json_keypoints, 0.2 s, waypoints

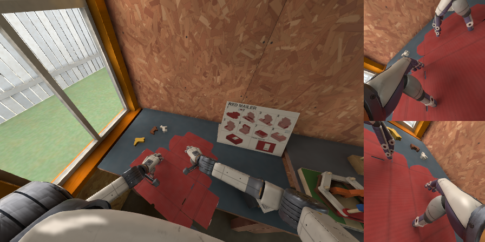R 491 75 24, 13 11 -99, 75 63 17, 96, tips 15 -11 123, 21 106 124, 4 106 125, -13 107 122, -28 104 102. L 384 254 23, 17 -1 -99, -98 10 -17, 96, tips 15 13 123, 21 -106 124, 4 -106 125, -13 -107 122, -28 -104 102. Camera 126 22 748, 67 20 -72, 28 -96 0
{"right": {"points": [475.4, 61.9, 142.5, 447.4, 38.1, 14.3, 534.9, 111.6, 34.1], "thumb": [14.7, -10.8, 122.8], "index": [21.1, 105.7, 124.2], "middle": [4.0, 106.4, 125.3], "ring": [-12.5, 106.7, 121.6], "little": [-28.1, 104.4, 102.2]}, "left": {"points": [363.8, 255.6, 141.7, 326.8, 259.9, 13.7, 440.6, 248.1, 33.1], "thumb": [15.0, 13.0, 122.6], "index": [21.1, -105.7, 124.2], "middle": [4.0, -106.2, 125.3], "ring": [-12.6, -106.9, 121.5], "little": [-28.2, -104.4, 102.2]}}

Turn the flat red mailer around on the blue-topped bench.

{"right": {"points": [475.3, 61.2, 139.5, 448.3, 37.9, 11.1, 535.6, 111.4, 31.7], "thumb": [13.9, -6.7, 123.7], "ring": [-12.6, 106.7, 121.6]}, "left": {"points": [363.0, 257.6, 139.0, 326.8, 261.1, 10.8, 440.5, 249.4, 30.8], "thumb": [15.8, 12.9, 122.7]}}
